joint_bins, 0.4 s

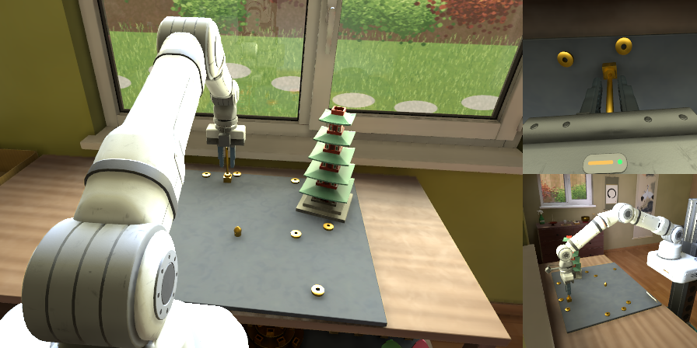R joints -2 63 61 0 56 -1, 761 22 79, 0 0 -100, 5 -100 0, 22. Torso joints 486. Base. Camera -159 -167 600, 86 7 -51, 10 -99 2

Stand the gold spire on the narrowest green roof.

128 128 127 128 128 128 0 128 128 128 128
